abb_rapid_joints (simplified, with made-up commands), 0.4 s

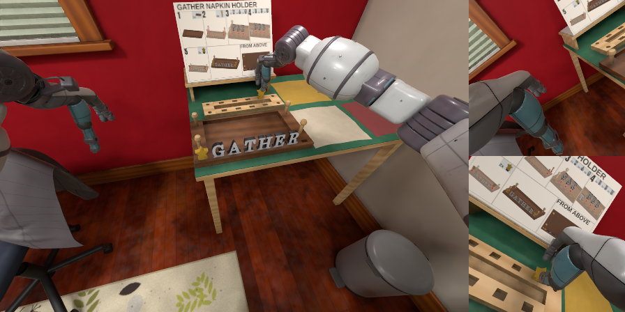R joints 107 47 -63 82 50 -59 35, 985 -320 94, 18 1 -98, 98 1 18, 28, tips 21 34 153, 30 83 154, 5 82 154. L joints 82 49 -27 120 48 -98 40, 731 279 135, 0 0 -100, -100 0 0, 119, tips 22 14 152, 30 -130 154, 6 -130 154. Torso joints 273. Base. Camera 256 -18 459, 65 -15 -75, -23 -97 0
T_ROB_R: MoveAbsJ [107.5,46.6,-63.2,81.6,50.4,-59.3,34.5], v10, fine, tool0;
T_ROB_R: g_MoveTo 28.1;
T_ROB_R: Set_thumb [21.4,33.8,153.0];
T_ROB_R: Set_index [30.0,82.6,154.3];
T_ROB_R: Set_middle [5.4,82.0,154.0];
T_ROB_L: MoveAbsJ [81.7,49.0,-26.9,120.0,47.6,-98.1,39.9], v10, fine, tool0;
T_ROB_L: g_MoveTo 119.0;
T_ROB_L: Set_thumb [21.5,13.6,151.9];
T_ROB_L: Set_index [29.9,-129.6,153.6];
T_ROB_L: Set_middle [5.8,-130.1,154.5];
Set_torso [272.8];
Set_base [0.0,0.0,0.0];

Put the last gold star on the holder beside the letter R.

T_ROB_R: MoveAbsJ [106.3,46.8,-64.5,81.6,49.2,-57.1,35.9], v80, fine, tool0;
T_ROB_R: Set_thumb [21.6,33.8,153.1];
T_ROB_R: Set_index [30.0,82.7,154.3];
T_ROB_R: Set_middle [5.5,82.1,153.9];
T_ROB_L: MoveAbsJ [81.8,49.0,-26.9,120.0,47.6,-98.2,39.9], v10, fine, tool0;
Set_base [0.1,0.0,0.0];
